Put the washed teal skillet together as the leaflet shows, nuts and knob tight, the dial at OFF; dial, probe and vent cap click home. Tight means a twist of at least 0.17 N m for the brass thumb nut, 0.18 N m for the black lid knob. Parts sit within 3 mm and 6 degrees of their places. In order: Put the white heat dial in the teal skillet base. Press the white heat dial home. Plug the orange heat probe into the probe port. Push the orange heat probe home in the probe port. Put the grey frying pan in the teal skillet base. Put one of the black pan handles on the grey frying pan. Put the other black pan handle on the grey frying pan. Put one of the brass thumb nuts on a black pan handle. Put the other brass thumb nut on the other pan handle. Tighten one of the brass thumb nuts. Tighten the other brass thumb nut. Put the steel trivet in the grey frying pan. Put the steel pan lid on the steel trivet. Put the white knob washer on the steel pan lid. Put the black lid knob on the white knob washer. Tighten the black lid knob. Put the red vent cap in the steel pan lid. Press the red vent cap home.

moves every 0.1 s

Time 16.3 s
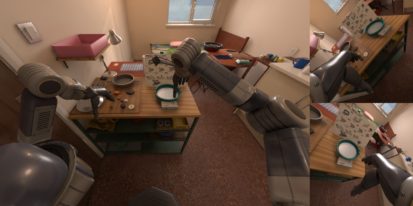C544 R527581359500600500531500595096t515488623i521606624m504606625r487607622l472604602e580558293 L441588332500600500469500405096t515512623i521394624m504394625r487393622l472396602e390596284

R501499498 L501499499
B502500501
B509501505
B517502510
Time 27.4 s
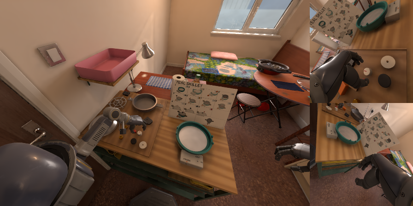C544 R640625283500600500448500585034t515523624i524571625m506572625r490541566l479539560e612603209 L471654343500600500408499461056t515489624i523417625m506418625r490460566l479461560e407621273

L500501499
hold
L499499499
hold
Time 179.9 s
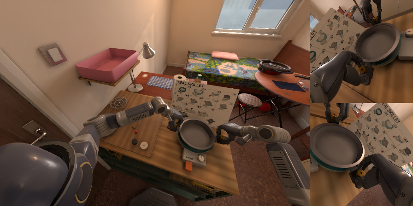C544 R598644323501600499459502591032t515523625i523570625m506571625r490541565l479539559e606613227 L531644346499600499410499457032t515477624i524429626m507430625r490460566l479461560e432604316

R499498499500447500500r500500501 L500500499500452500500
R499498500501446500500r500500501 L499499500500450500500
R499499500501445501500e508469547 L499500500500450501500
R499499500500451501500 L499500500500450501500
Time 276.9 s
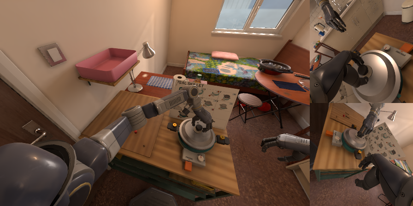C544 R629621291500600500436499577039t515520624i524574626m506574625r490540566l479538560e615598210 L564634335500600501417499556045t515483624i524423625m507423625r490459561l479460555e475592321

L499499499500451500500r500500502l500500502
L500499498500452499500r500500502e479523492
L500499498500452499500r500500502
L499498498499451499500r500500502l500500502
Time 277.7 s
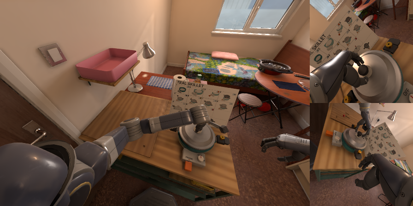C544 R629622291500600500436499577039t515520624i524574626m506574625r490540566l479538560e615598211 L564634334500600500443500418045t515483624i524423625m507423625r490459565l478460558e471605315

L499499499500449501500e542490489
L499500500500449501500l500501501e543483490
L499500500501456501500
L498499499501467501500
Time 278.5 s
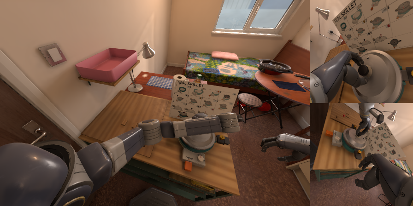C544 R629621291500600500436499577039t515520624i524574626m506574625r490540566l479538560e615598211 L564633335500600500520500402045t515483624i524423625m507423625r490460566l478461559e492599307

L499499499
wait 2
L500499499
hold
L499499500
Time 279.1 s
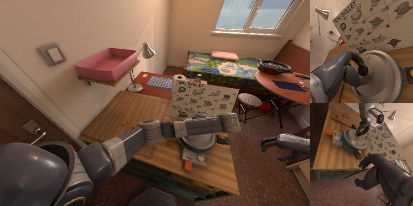C544 R629621291500600501436499577039t515520624i524574626m506574625r490540566l479538560e615598211 L564633334499600500519500402045t515483624i524423625m507423625r490460566l478461559e493598307

hold
hold
L498500500t500495500i500505500m500505500
L498500500500499499500
Li500505500m500505500
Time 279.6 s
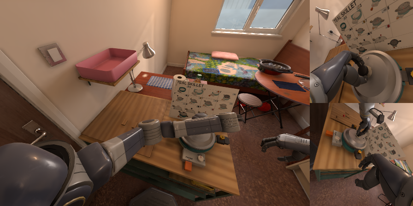C544 R629621291500600501436499577039t515520624i524574626m506574625r490540566l479538560e615598211 L564633335500600500520500402038t515480624i524427625m506427625r490460566l478461559e492599307

Lt500496500i500505500m500505500
Lt500501500i500505500m500505500
Li500505500m500505500
Lt500497499i500501499m500502499
Lt501487498i499503499m500504498r500499498l501499498
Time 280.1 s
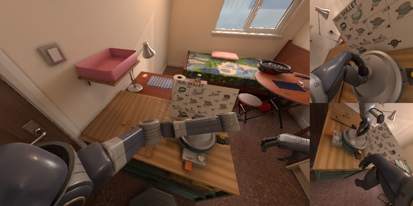C544 R629621291500600500436499577039t515520624i524574626m506574625r490540566l479538560e615598211 L564633335500600500520500402033t515480624i524432625m506432625r490460566l478461559e492599307

Lt501480495i499506498m499506497r500500497
Lt502479495i499509498m499508497r500500497l501500497
Li499510498m500509497r500500497l500500498
L498499500r500500497l500500498
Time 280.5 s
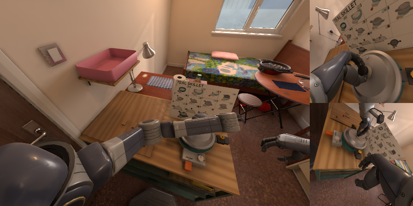C544 R629621291500600501436499577039t515520624i524574626m506574625r490540566l479538560e615598211 L564634335500600500520500402030t515477624i524432625m506432625r490460562l479461556e492599307

Lt501481495r500500497l500500498
L498500499500502500500r500500497l501499498
L499500499500512500500e490501507
L499500499500525500500m499509497r500499497l500499498
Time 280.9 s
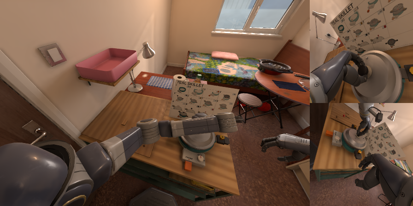C544 R628622291500600501436499577039t515520624i524574626m506574625r490540566l479538560e615598211 L564634335500600500508500400030t515477624i524432625m507432625r490460559l479460554e490599309

L498500500499539500500
L498500500499549500500
L498500499500553500500r499499499l500499498e457509514
L498500499500554500500
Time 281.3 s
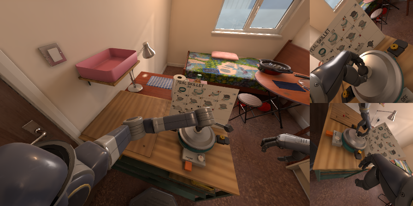C544 R629621291500600501436499577039t515520624i524574626m506574625r490540566l479538560e615598211 L564634335499600500448499414030t515477624i524432625m506432625r490459557l479459552e474603315

L498500499500552500500
L499500499500550499500r500499499e477495509
L498500500499548499500
L498500500499548500500
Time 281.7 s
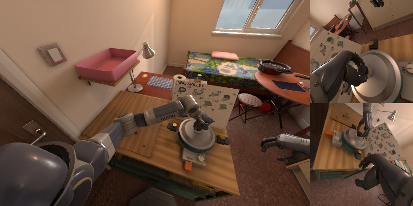C544 R629622291500600501436499577039t515520624i524574626m506574625r490540566l479538560e615598211 L564634335499600500402499482030t516477624i524432625m506432625r490458556l478458551e464602319

L499500500500547500500e508484508
L499500500500547500500
L498500501499546500500
L498500500499544500500
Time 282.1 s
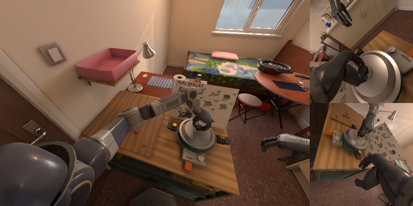C544 R629621291500600501436499577039t515520624i524574626m506574625r490540566l479538560e615598211 L564634335499600500413499549030t516477624i524432625m506432625r490458556l478458551e471595321

L499500500500543500500
L499500500500537500500
L498500499500529500500
L498500499500523500500
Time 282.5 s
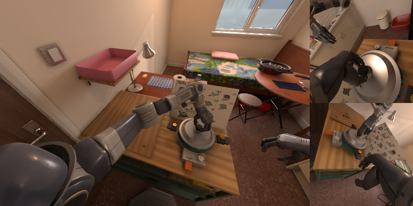C544 R629621291500600501436499577039t515520624i524574626m506574625r490540566l479538560e615598211 L564634335500600500447500585030t516477624i524432625m506432625r490458556l478458551e488584318

L498499499500514500500
hold
hold
hold
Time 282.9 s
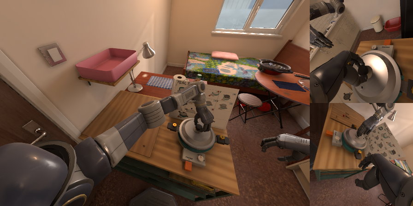C544 R629621291500600501436499577039t515520624i524574626m506574625r490540566l479538560e615598211 L564634335500600500454500589030t516476624i524432625m506432625r490458556l478458551e494579315

Lt500491498i499505499m500505499
L498500498500499501500t500501500i500501500m500501500
Lt500502500i500499500m500499500
L498500499500500500500t500502500i500497500m500497500
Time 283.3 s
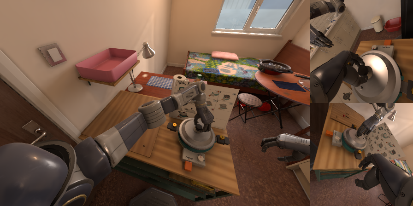C544 R629621291500600501436499577039t515520624i524574626m506574625r490540566l479538560e615598211 L564634335500600500453500588033t516479624i524431626m506431625r490458556l478458551e495579315

L498499500t500503500i500496500m500496500
L498499500500498500500t500505500i500493500m500493500r500501502l500501501
L498499500500490500500t500503500r500503503l501503503
L498499499500482500500r500501506l501502505
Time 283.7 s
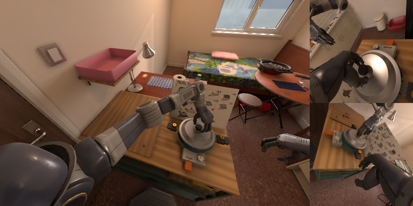C544 R628622291500600501436499577039t515520624i524574626m506574625r490540566l479538560e615598211 L564634335499600500448500585043t516483624i524424626m506424625r490459558l478460552e492581316

L497499499500476500500r500501504e463523514
L497499499500468500500r500500503l500500502
L498499498500461500500t499501501r500500502l500500502
L499499498500456500500r500500502
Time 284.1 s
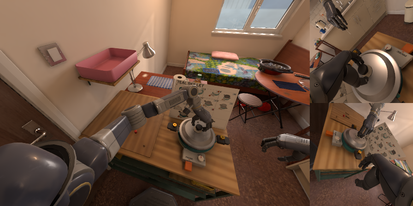C544 R629621291500600501436499577039t515520624i524574626m506574625r490540566l479538560e615598210 L564634335499600500411499546045t515483624i524423626m506423625r490460563l478461556e475592321

L500499497500453500500r500500502e470527495
L500498497500450499500r500500502l500500502e485536483
L500498498500449499500r500500502e497535478
L499499500500449500500r500500502
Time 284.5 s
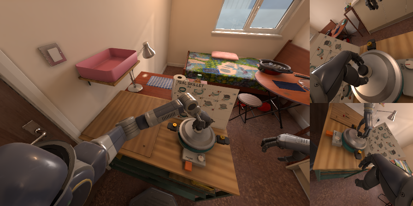C544 R629621291500600501436499577039t515520624i524574626m506574625r490540566l479538560e615598210 L564634335500600499401499483046t515484625i524423626m506423625r490460565l478461558e466606316

L499499499500449500500l501500501
L499500499500448500500
L499500499500447501500
L499500499500447501500
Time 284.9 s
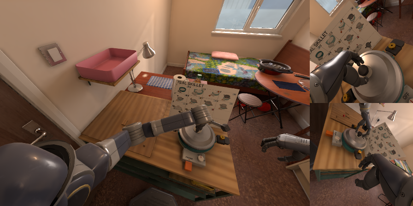C544 R629621291500600500436499577039t515520624i524574626m506574625r490540566l479538560e615598211 L564634335501600499450499414046t515484625i524423626m506423625r490460566l479461559e474609311

L499499499501446501500
L498499499500450501500e543482489
L498499498500460501500
L498499499500473501500
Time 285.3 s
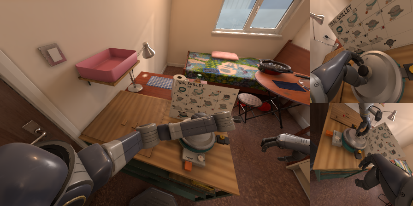C544 R629621291500600500436499577039t515520624i524574626m506574625r490540566l479538560e615598211 L564634335501600500513500401046t515484625i524423626m506423625r490460566l479461559e489604306

L499499498500487501500
hold
hold
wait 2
Lt500495500i500504500m501503500
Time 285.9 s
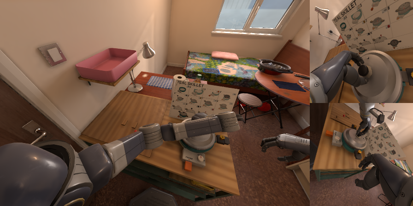C544 R629621291500600501436499577039t515520624i524574626m506574625r490540566l479538560e615598211 L564633335500600500520500402046t515484625i524423626m506423625r490460566l479461559e493602304

L499500500500499500500t500494500i500506500m501505500
Lt500494500m500505500
Lt500494500i500506500m500505500
Lt500500499i500506500m500505500
